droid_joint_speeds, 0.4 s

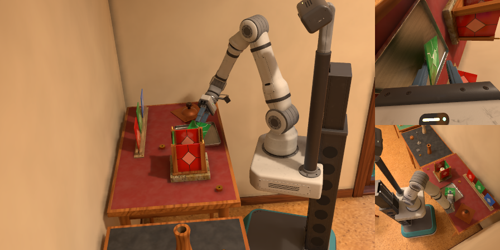R joints 27 18 134 63 68 -60, 434 14 68, 21 82 -53, 13 52 85, 38. Torso joints 417. Base. Camera -48 1533 997, 29 -81 -51, -95 -30 -6

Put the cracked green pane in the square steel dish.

[0.00, 0.00, 0.00, 0.00, 0.00, 0.00, 0.17, 0.000, 0.000, 0.000, 0.000]
